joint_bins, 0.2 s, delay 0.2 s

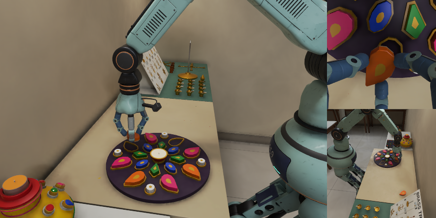R joints 0 39 93 0 40 -45, 517 2 821, -1 0 -100, 70 71 -1, 34, tips 0 -26 146, 22 12 146, -22 13 146. Torso joints 249. Base. Camera 350 611 1209, 10 -90 -43, -99 -12 3

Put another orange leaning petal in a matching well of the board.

127 129 127 128 128 130 36 128 128 128 128 128 128 128 128 128 128 128 128 128
